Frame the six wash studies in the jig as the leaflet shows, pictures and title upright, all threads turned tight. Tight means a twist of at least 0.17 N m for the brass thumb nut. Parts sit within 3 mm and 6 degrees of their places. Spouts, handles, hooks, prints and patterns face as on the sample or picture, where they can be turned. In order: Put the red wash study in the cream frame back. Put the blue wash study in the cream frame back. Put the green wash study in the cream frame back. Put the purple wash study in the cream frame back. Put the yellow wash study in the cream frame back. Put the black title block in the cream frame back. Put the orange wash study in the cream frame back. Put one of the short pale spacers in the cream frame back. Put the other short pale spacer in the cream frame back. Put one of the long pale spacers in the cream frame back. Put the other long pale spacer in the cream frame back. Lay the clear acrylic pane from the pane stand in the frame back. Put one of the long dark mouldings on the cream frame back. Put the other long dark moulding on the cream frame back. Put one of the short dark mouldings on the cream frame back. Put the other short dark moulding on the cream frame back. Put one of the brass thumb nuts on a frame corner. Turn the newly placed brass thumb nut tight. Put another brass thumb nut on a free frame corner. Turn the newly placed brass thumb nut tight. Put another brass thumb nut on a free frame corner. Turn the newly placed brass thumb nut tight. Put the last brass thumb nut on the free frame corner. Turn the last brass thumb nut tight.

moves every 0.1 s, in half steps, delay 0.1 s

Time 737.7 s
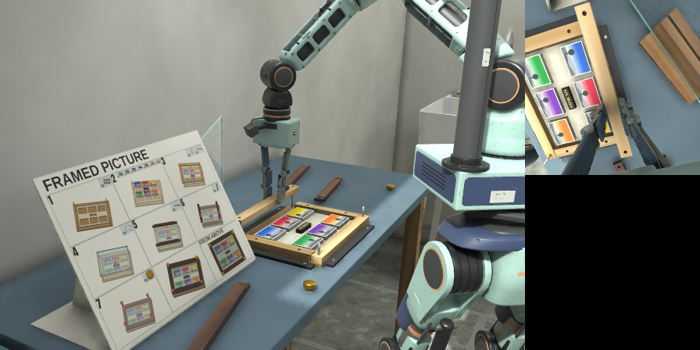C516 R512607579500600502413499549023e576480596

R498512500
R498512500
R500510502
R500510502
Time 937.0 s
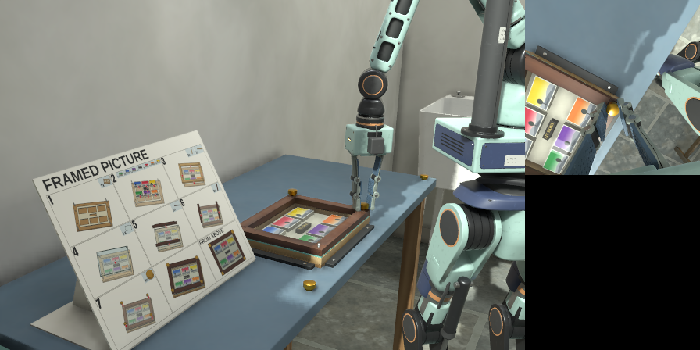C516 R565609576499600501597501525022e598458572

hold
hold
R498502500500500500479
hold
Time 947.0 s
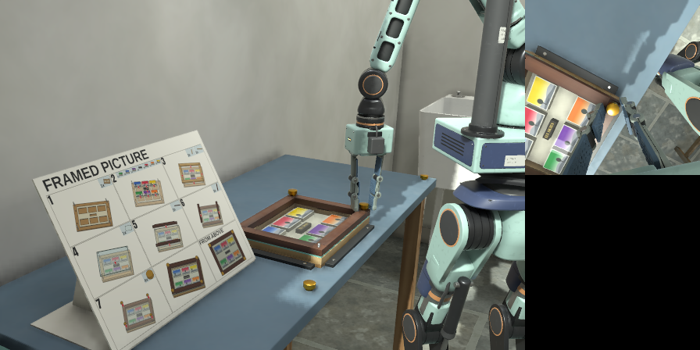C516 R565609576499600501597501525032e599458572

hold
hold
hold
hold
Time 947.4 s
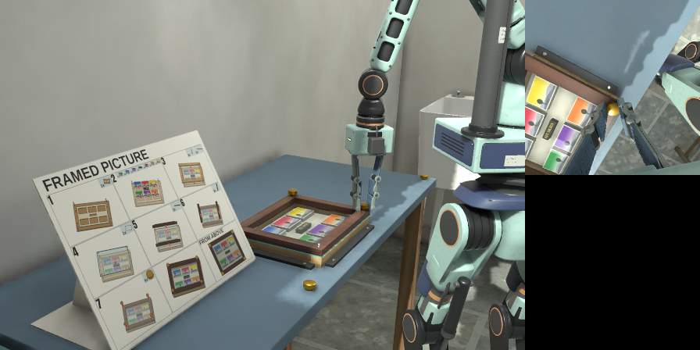C516 R565609576499600501597501525022e598458572

hold
hold
R500500500500500500510
hold
hold
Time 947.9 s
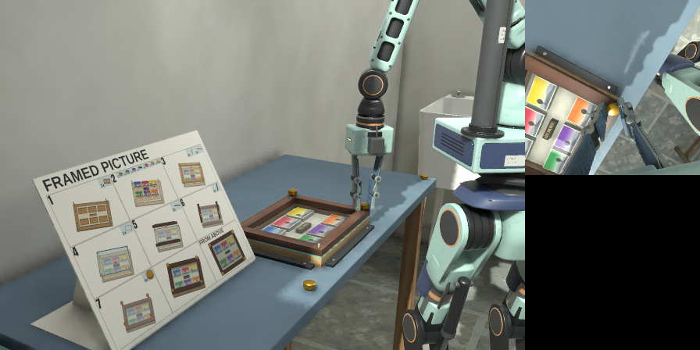C516 R565609576499600501597501525031e599458572

hold
R500502500500500500479
hold
hold
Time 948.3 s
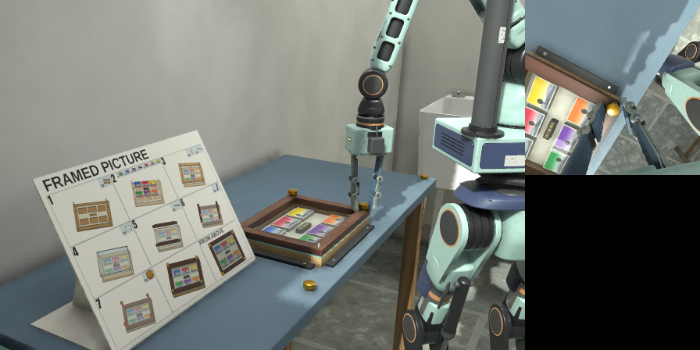C516 R565609576499600500597501525027e599458572

hold
hold
hold
hold
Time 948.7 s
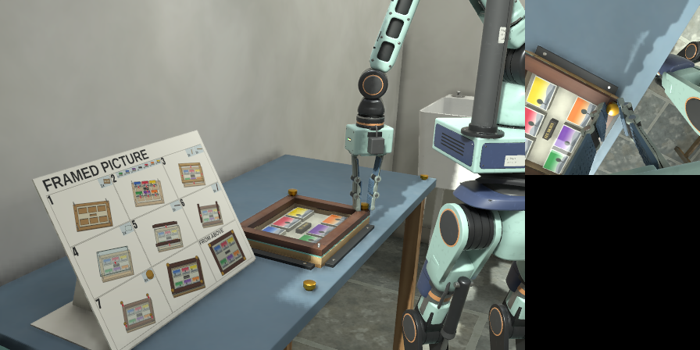C516 R565609576499600501597501525022e598458572

hold
R500500500500500500510
hold
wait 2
R500502500500500500479
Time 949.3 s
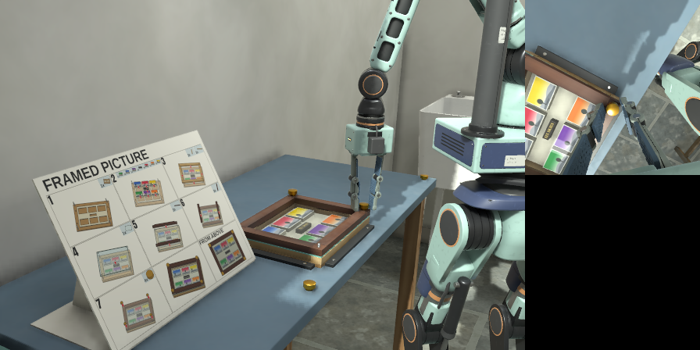C516 R565609576499600501597501525032e599458572

hold
hold
hold
hold
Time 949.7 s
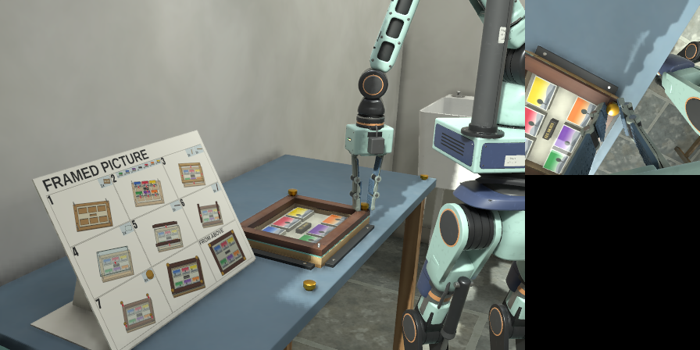C516 R565609576499600501597501525023e598458573

hold
hold
hold
R500500500500500500510
hold
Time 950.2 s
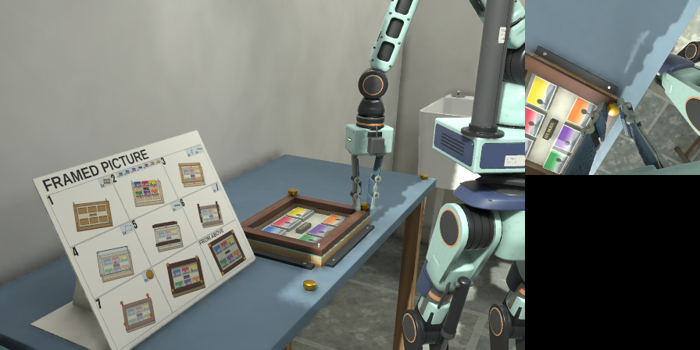C516 R565609576499600501597501525023e599458573

hold
hold
R498502500500500500479
hold
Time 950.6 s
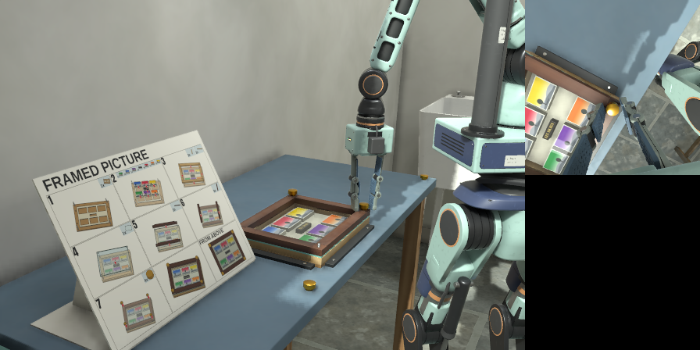C516 R565609576499600500597501525032e599458573

hold
hold
hold
hold
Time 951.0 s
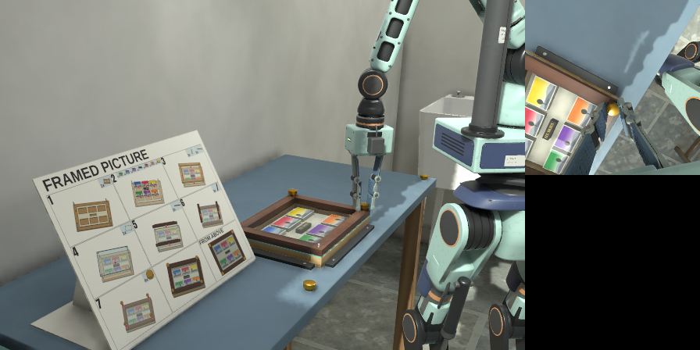C516 R565609576499600501597501525022e598458572

hold
hold
R500500500500500500510
hold
hold
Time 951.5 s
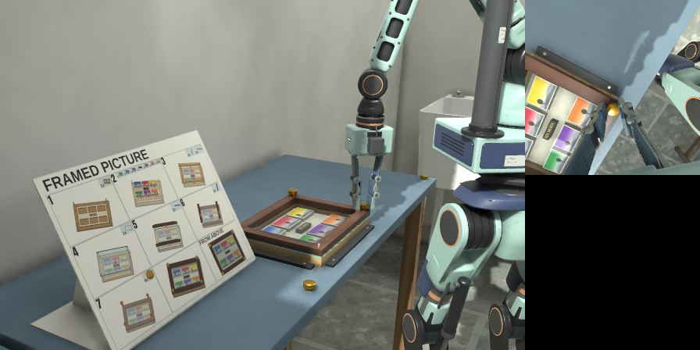C516 R565609576499600501597501525032e599458572

hold
R500502500500500500479
hold
hold
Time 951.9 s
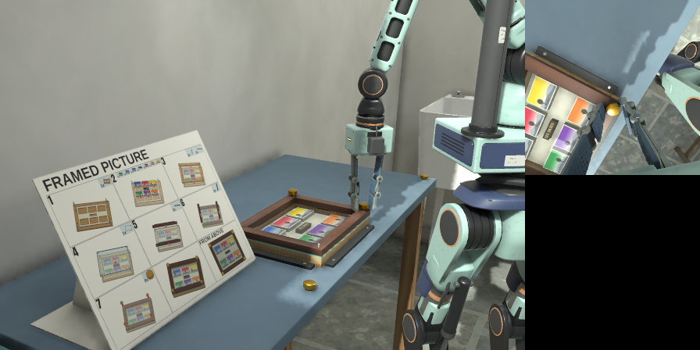C516 R565609576499600501597501525024e598458573

hold
hold
hold
hold
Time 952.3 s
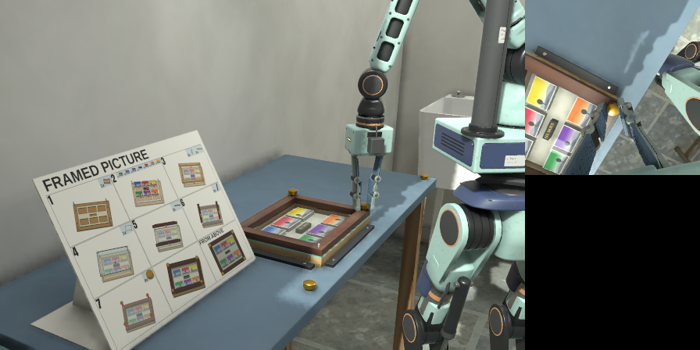C516 R565609576499600501597501525022e598458572

hold
R500500500500500500510
hold
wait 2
R500502500500500500479
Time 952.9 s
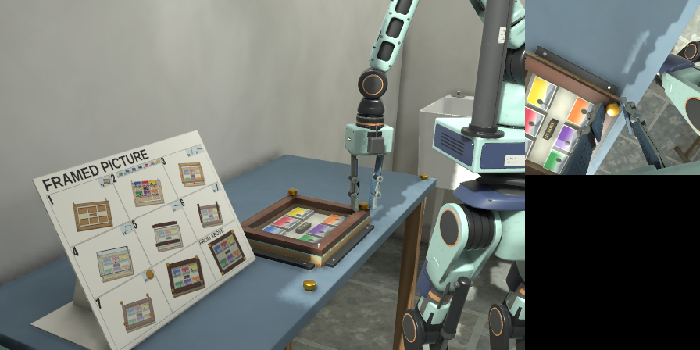C516 R565609576499600501597501525032e599458573

hold
hold
hold
hold
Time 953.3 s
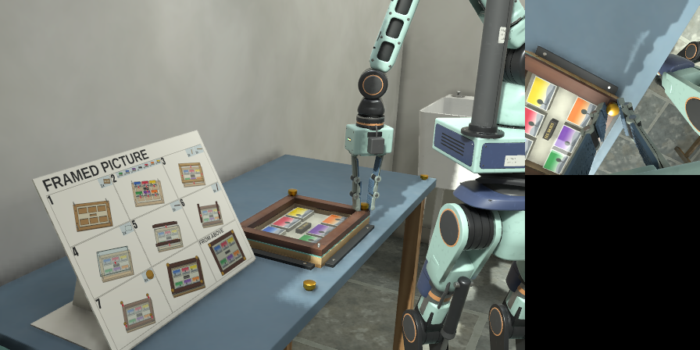C516 R565609576499600501597501525023e598458573

hold
hold
hold
R500500500500500500510
hold
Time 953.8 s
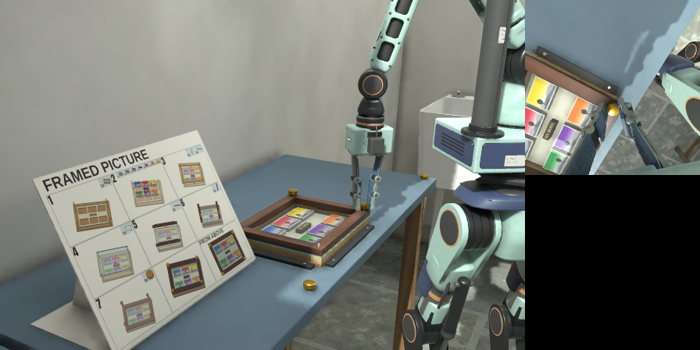C516 R565609576499600501597501525022e598458573

hold
hold
R500502500500500500479
hold
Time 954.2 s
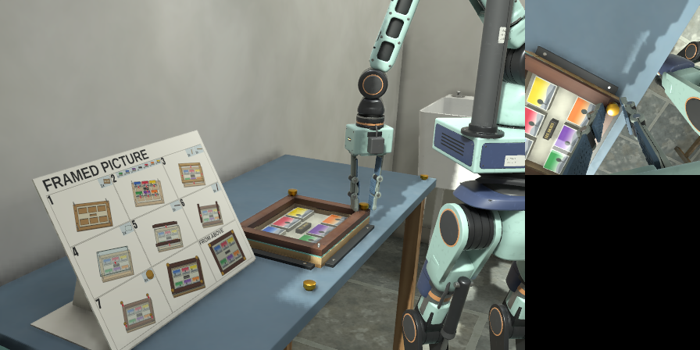C516 R565609576499600500597501525031e599458573

hold
hold
hold
hold
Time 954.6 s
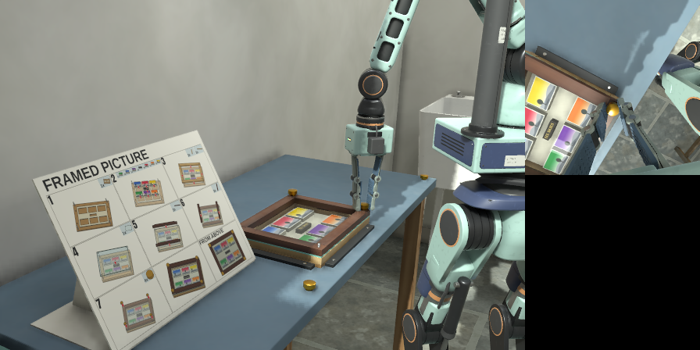C516 R565609576499600501597501525022e598458573

hold
hold
R500500500500500500510
hold
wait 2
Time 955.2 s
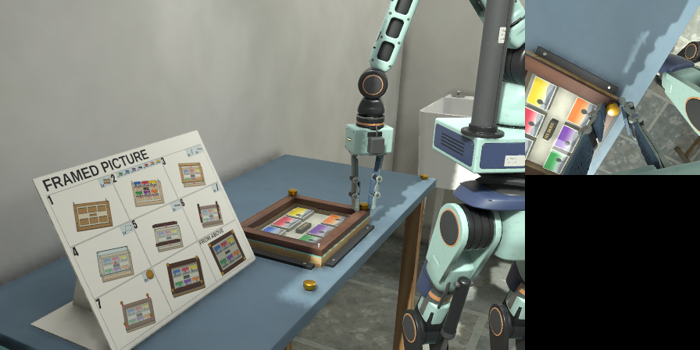C516 R565609576499600501597501525032e599458573

R500502500500500500479
hold
hold
hold
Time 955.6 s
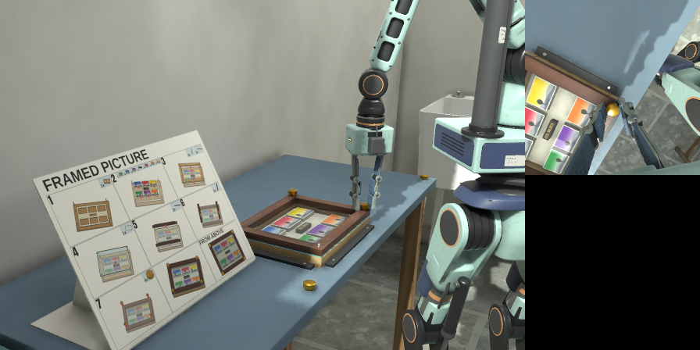C516 R565609576499600500597501525023e598458573

hold
hold
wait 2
R500500498500500500510
hold
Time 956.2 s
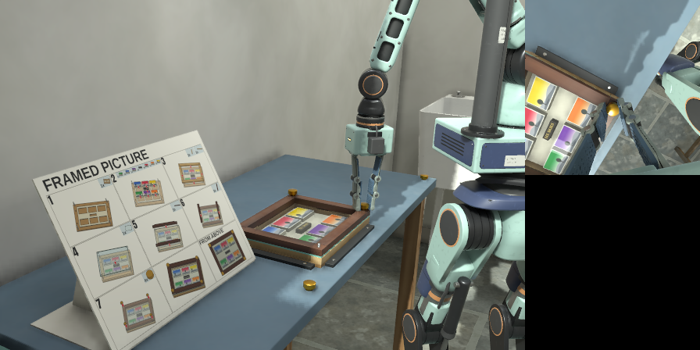C516 R565609576499600501597501525022e599458573

hold
hold
R500502502500500500479
hold
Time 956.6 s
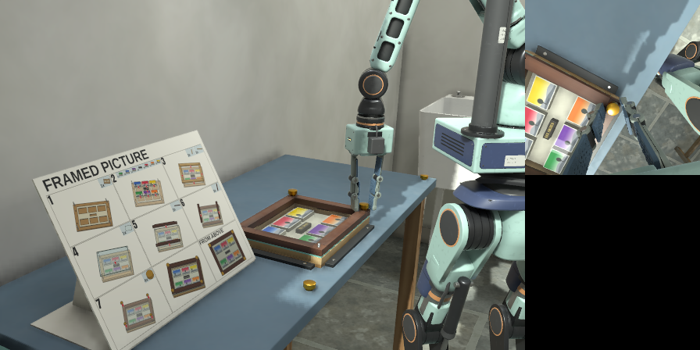C516 R565609576499600500597501525032e599458572

hold
hold
hold
hold
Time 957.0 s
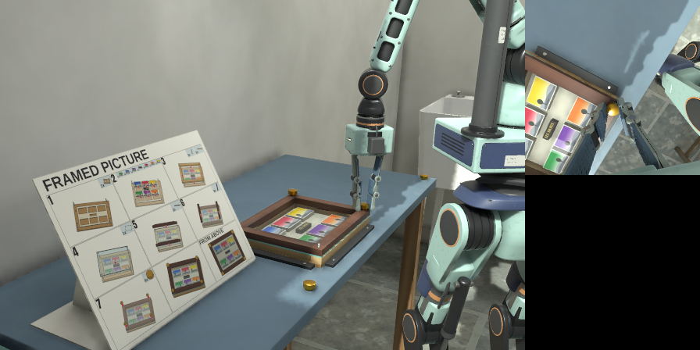C516 R565609576499600500597501525022e598458573

hold
hold
R500500500500500500510
hold
hold
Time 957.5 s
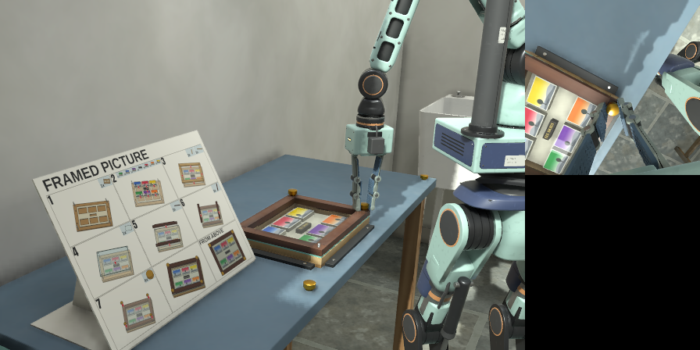C516 R564609576499600500597501524030e599458573

hold
R500502500500500500479
hold
hold
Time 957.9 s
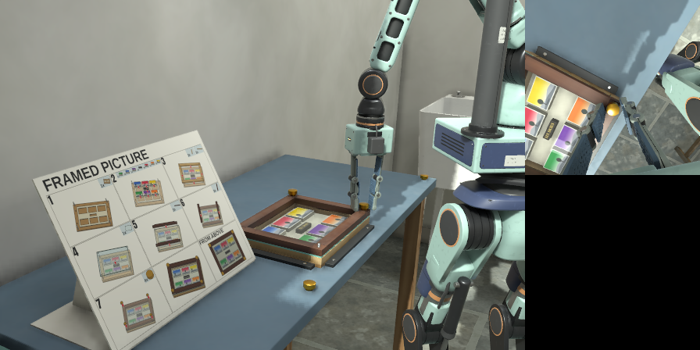C516 R565609576499600500597501524026e598458573

hold
hold
hold
hold
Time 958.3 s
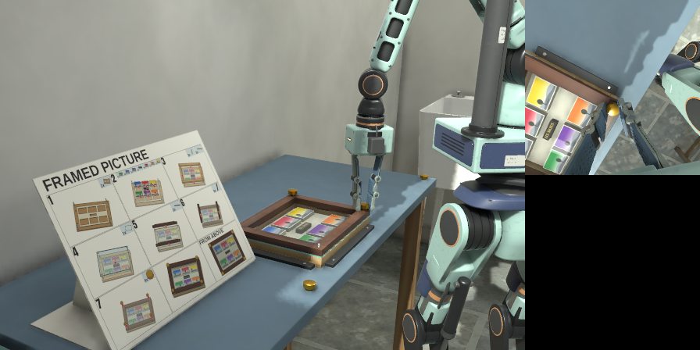C516 R565609576499600500597501524022e598458573

hold
R500500500500500500510
hold
hold
hold
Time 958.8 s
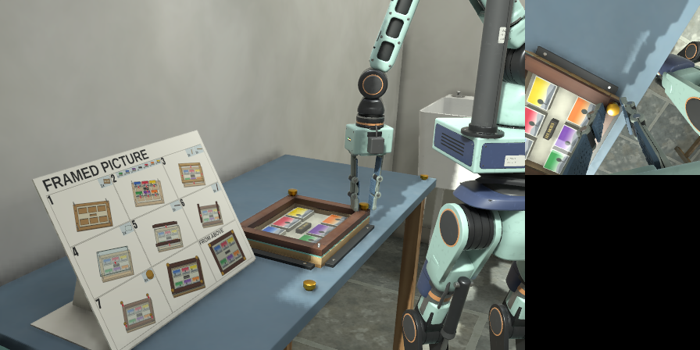C516 R565609576499600500597501524032e599458573

R500502500500500500480
hold
hold
hold
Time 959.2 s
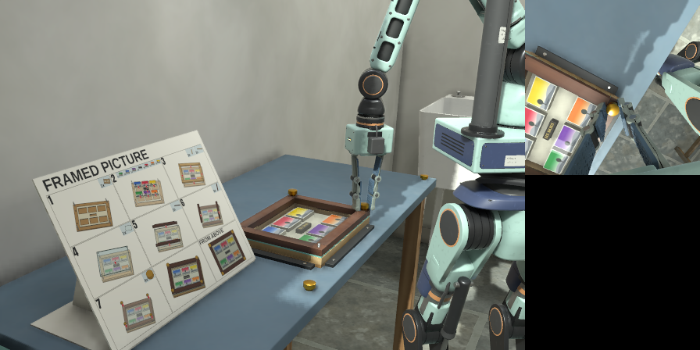C516 R565609576499600500597501524023e598458573

hold
hold
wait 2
R500500500500500500510
hold
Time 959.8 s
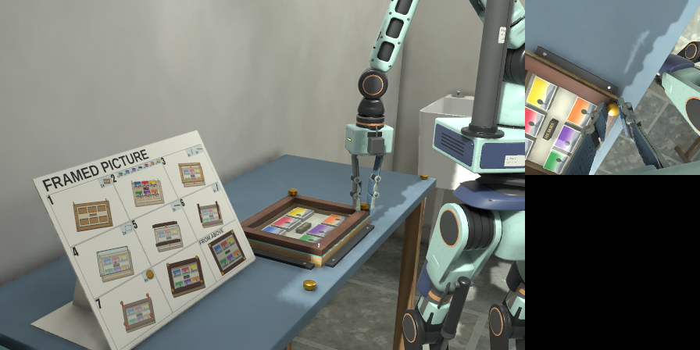C516 R565609576499600500597501524022e598458573

hold
hold
R500502500500500500479
hold
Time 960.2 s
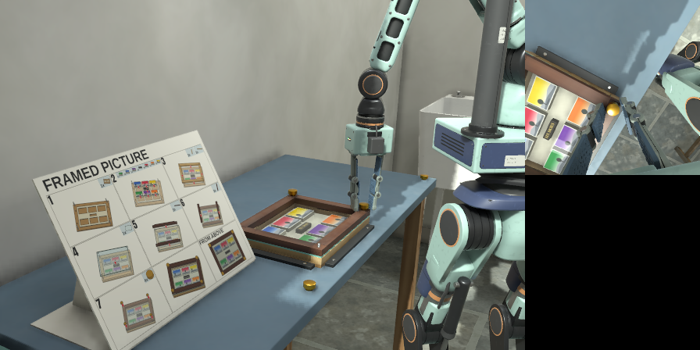C516 R565609576499600500597501524032e599458573

hold
hold
hold
hold
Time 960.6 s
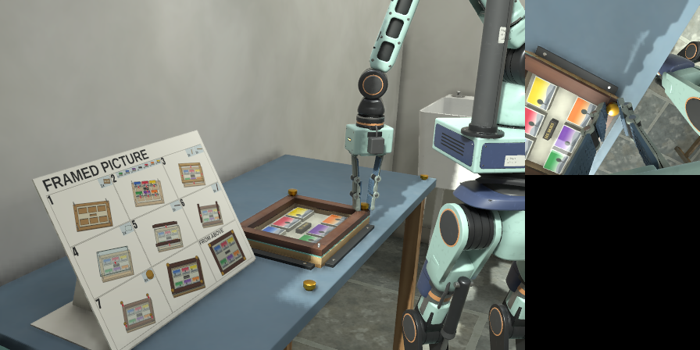C516 R565609576499600500597501524022e598458573

hold
hold
R500500500500500500510
hold
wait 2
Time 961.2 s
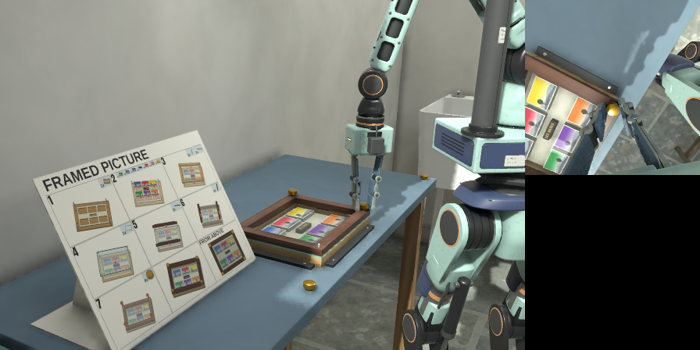C516 R564609576499600500597501524032e599458573

R500502500500498500479
hold
hold
hold
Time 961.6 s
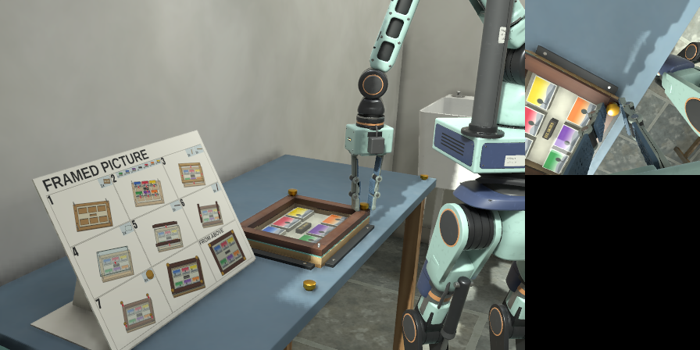C516 R565609576499600500597501525023e598458573

hold
hold
hold
hold
R500500500500500500510
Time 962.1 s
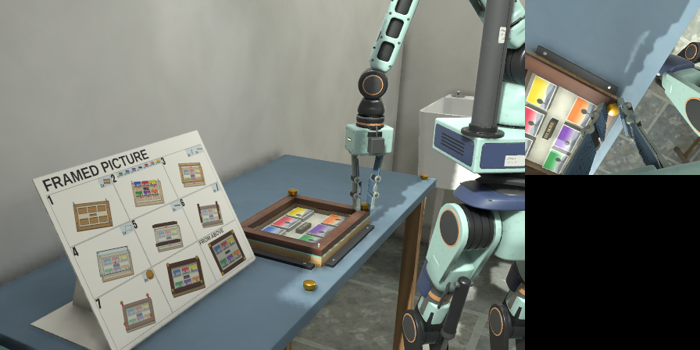C516 R565609576499600500597501525022e598458573

R500500500500500500509
hold
hold
R500502500500500500480
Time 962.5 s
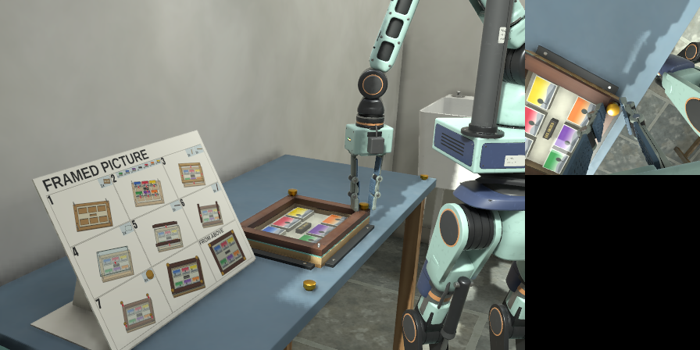C516 R564609576499600500597501525032e598458573

hold
hold
hold
hold
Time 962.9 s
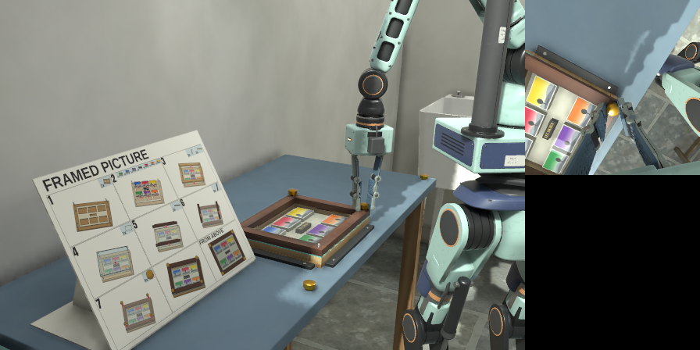C516 R565609576499600500597501525023e598458573

hold
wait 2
R500500500500500500510
R500500498500500500509
hold
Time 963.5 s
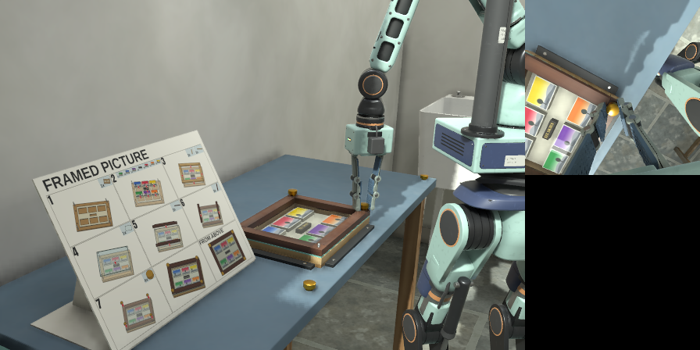C516 R564609576499600500597501525030e599458573

hold
R500502500500500500480
hold
hold
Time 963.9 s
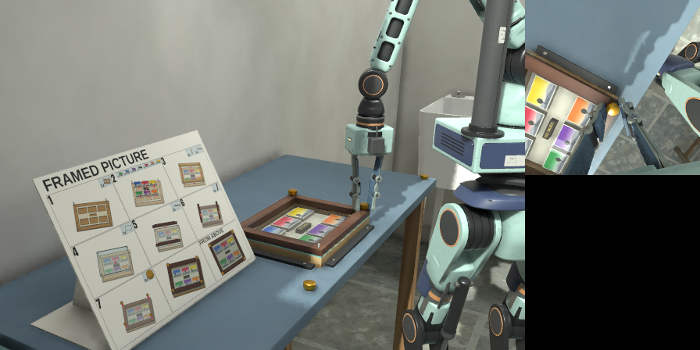C516 R565609576499600500597501525023e598458572

hold
hold
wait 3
R500500500500500500510
hold
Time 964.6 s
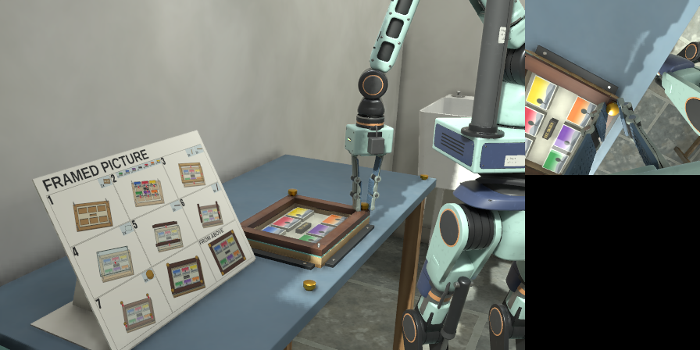C516 R565609576499600501597501525022e598458572

hold
hold
R500502500500500500479
hold
